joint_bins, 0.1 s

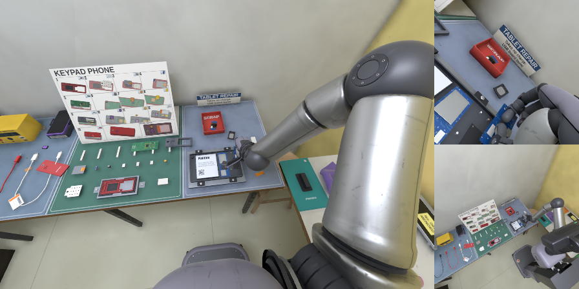R joints 131 19 13 129 17 43 -29, 464 -124 878, 13 5 -99, 99 -4 13, 0, tips 15 30 91, 15 47 92, 6 38 53, -8 36 48. Torso joints 779. Base. Camera 122 -9 1441, 57 -6 -82, -11 -99 0

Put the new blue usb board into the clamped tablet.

125 123 127 124 134 120 126 0 128 128 128 128 128 128 128 128 128 128 128 128 128 128 128 128
